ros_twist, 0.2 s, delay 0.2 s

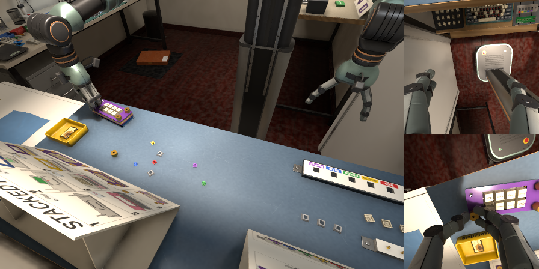R 399 -481 47, 0 0 -100, 23 97 0, 6, tips 0 -11 145, 12 11 146, -12 13 147. L 173 263 62, -1 -1 -100, -13 -99 1, 126, tips 0 75 145, 12 -74 147, -12 -74 147. Base. Camera 749 74 471, -61 -27 -75, -37 93 -3

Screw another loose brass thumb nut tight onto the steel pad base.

right_twist: {linear: {x: -0.006, y: 0.009, z: 0.000}, angular: {x: 0.01, y: 0.00, z: -2.04}}
right_gripper: {position: 0.000}
right_thumb: {thumb_x: 0.000, thumb_y: 0.000, thumb_z: 0.000}
right_index: {index_x: 0.000, index_y: 0.000, index_z: 0.000}
right_middle: {middle_x: 0.000, middle_y: 0.000, middle_z: 0.000}
left_twist: {linear: {x: 0.000, y: 0.000, z: 0.000}, angular: {x: 0.00, y: 0.00, z: 0.00}}
left_gripper: {position: 0.126}
left_thumb: {thumb_x: 0.000, thumb_y: 0.000, thumb_z: 0.000}
left_index: {index_x: 0.000, index_y: 0.000, index_z: 0.000}
left_middle: {middle_x: 0.000, middle_y: 0.000, middle_z: 0.000}
cmd_vel: {linear: {x: 0.000, y: 0.000}, angular: {z: 0.00}}
